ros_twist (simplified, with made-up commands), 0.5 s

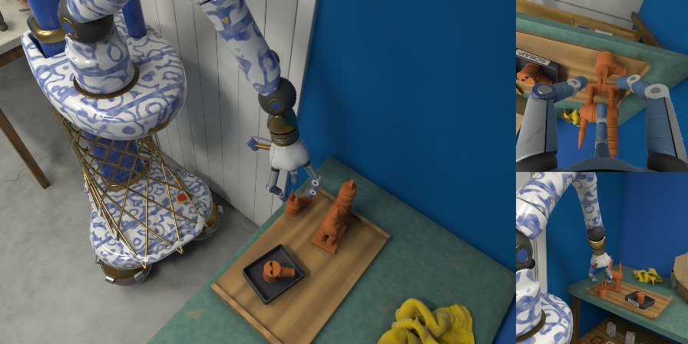R 562 203 106, 32 5 -95, 11 99 9, 49, tips 0 -33 146, 28 16 146, -28 16 146. Camera 899 -218 883, -44 39 -80, 62 78 4

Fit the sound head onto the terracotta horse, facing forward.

twist: {linear: {x: 0.000, y: -0.001, z: -0.106}, angular: {x: -0.02, y: 0.01, z: 0.02}}
gripper: {position: 0.047}
thumb: {thumb_x: 0.000, thumb_y: -0.004, thumb_z: 0.003}
index: {index_x: 0.007, index_y: 0.004, index_z: 0.005}
middle: {middle_x: -0.008, middle_y: 0.003, middle_z: 0.005}
